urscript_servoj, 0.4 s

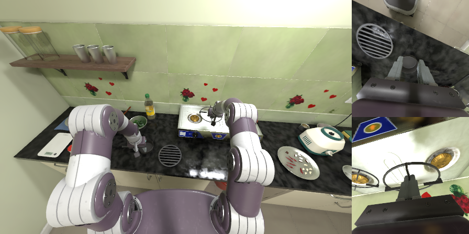R joints 8 37 29 65 0 19 0, 651 -275 232, 50 -8 -86, 15 99 0, 3. L joints 5 6 46 102 1 22 0, 392 220 194, 8 0 -100, -10 99 -1, 40. Torso joints 814. Base. Head 0 46. Camera 25 2 871, 70 0 -72, 0 -100 0
servoj([0.1470, 0.6491, 0.5001, 1.1329, -0.0014, 0.3315, 0.0030]) # right
rq_move(246) # right
servoj([0.0955, 0.1010, 0.8050, 1.7754, 0.0100, 0.3829, -0.0006]) # left
rq_move(147) # left
set_torso([0.814])
set_base([0.000, 0.000, 0.0000])
set_head([-0.0005, 0.7984])

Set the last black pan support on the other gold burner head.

servoj([0.1478, 0.6450, 0.5026, 1.1366, 0.0002, 0.3257, 0.0009]) # right
rq_move(255) # right
servoj([0.0946, 0.0997, 0.8054, 1.7767, 0.0093, 0.3819, 0.0008]) # left
set_base([0.033, 0.097, -0.0646])
set_head([-0.0031, 0.7981])
